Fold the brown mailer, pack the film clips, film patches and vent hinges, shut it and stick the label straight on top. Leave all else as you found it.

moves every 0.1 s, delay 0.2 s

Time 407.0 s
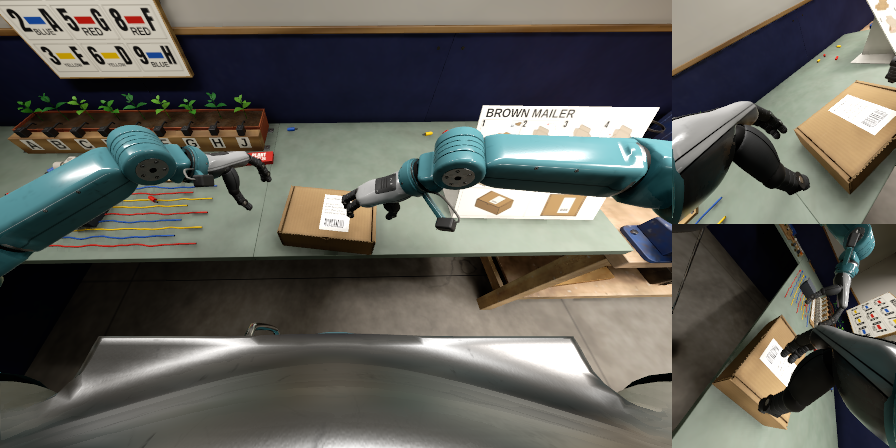C557 R525602324502598521401500512072t515503624i522590625m504590625e617543286 L449598339530595495469505405073t515497624i521410625m504409625e376560264 E500557

R528490497
hold
R500500501
hold
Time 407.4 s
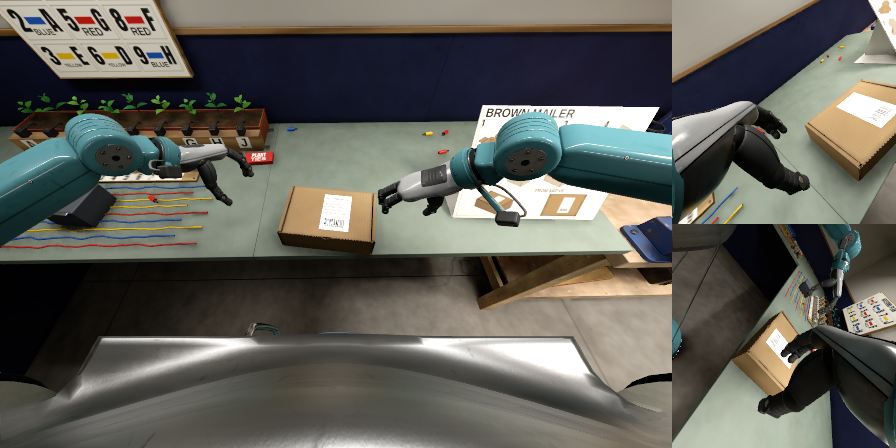C557 R540596323502598521401500512072t515503624i522590625m504590625e624540277 L444596339530595495469505405073t515497624i521410625m504409625e375558263 E500557

hold
hold
hold
hold
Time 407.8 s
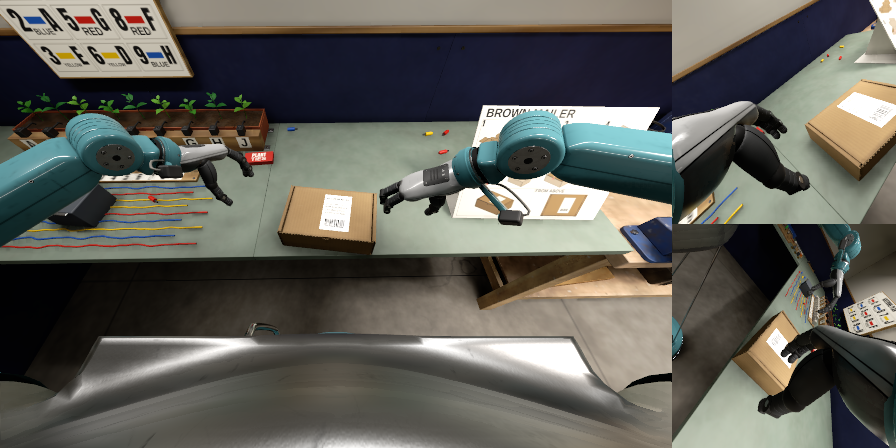C557 R540596323503598521401500512072t515503624i522590625m504590625e624540277 L444596339530595495469505405073t515497624i521410625m504409625e375558263 E500557

hold
hold
hold
hold
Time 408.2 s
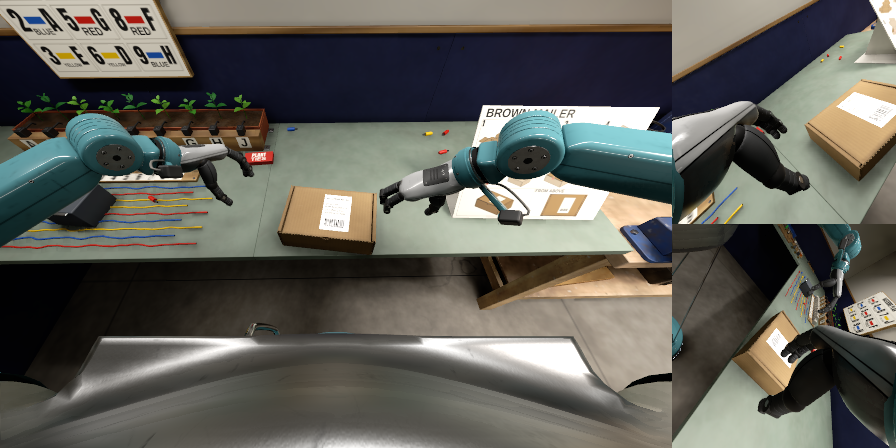C557 R540596323503598521401500512072t515503624i522590625m504590625e625540277 L445596339530595495469505405073t515497624i521410625m504409625e375558263 E500557

hold
hold
hold
hold
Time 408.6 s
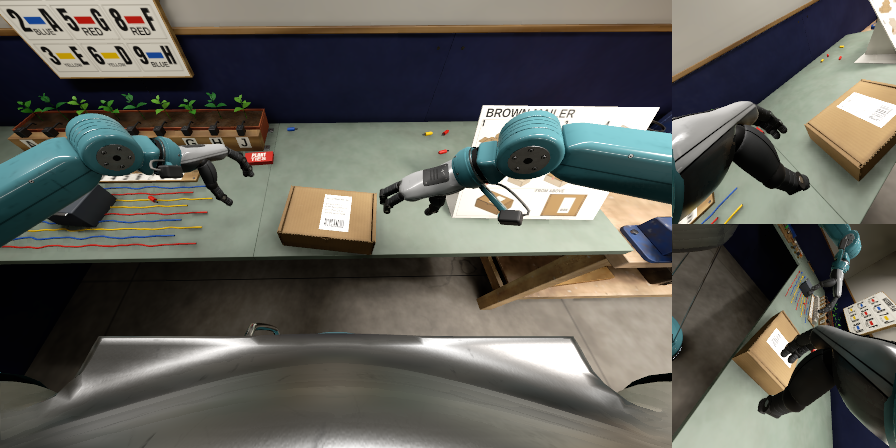C557 R540596323503598521401500512072t515503624i522590625m504590625e624540277 L445596339530595495469505405073t515497624i521410625m504409625e375558263 E500557

done
